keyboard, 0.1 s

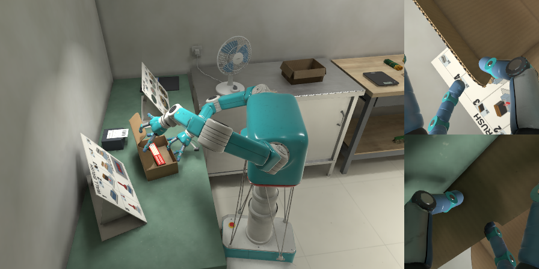R -187 1000 1181, -73 60 -32, -56 -80 -22, 30, tips 0 -22 123, 92 0 112, 0 22 123, -96 0 108. L -276 773 1042, -77 60 23, 64 72 27, 27, tips 0 20 123, 96 0 109, 0 -20 123, -94 0 110. Base. Camera 1045, -1 60 80, 100 2 0

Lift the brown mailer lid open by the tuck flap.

L> d4 r2 s1 x1
